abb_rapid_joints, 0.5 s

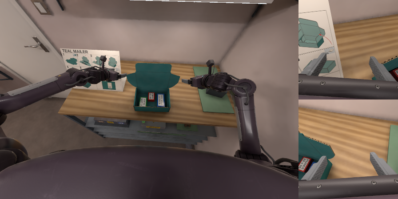R joints 10 29 4 109 -62 -42 58, 585 -236 211, 71 28 -65, 35 -94 -2, 95. L joints 64 64 -84 98 -17 -13 82, 646 233 186, 74 -34 -58, -42 -91 0, 95. Torso joints 875. Base. Head 3 58. Camera 123 3 692, 53 2 -85, 4 -100 0
T_ROB_R: MoveAbsJ [9.7,29.5,4.3,108.8,-62.0,-41.7,57.8], vmax, fine, tool0;
T_ROB_R: g_MoveTo 95.1;
T_ROB_L: MoveAbsJ [63.8,63.9,-84.3,97.6,-16.8,-12.9,82.3], vmax, fine, tool0;
T_ROB_L: g_MoveTo 95.2;
Set_torso [875.2];
Set_base [0.0,0.0,0.0];
Set_head [2.5,58.0];

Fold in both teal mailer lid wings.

T_ROB_R: MoveAbsJ [15.3,27.5,-0.7,93.9,-50.1,-32.8,40.1], vmax, fine, tool0;
T_ROB_L: MoveAbsJ [63.8,64.0,-84.4,97.8,-16.7,-13.0,82.3], vmax, fine, tool0;
Set_base [-0.1,0.0,0.0];
